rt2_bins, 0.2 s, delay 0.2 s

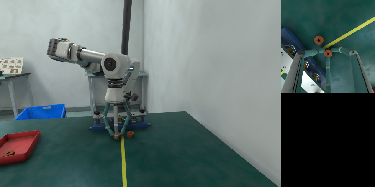R 726 -223 13, -1 0 -100, 25 -97 0, 27, tips 0 -20 200, 17 10 200, -17 10 200. Base. Camera 1295 -349 329, -90 37 -24, 38 93 0

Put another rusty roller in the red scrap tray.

0 128 128 128 128 128 128 240 128 130 128 125 127 127 131 126 127 128 128 128
